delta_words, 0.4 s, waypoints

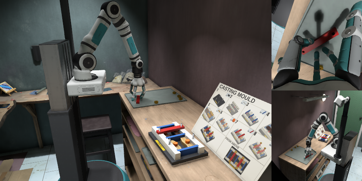R 2 545 1439, 1 100 0, 100 -1 -4, 35, tips 0 -26 147, 109 -35 133, 15 21 147, -15 21 147, -113 -37 129. Base. Camera 584, -1 33 94, 100 3 0

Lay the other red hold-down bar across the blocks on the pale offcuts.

R left 1 down 6 open 1t500500500i504499496m500499500r500499500l500500500 B500500500
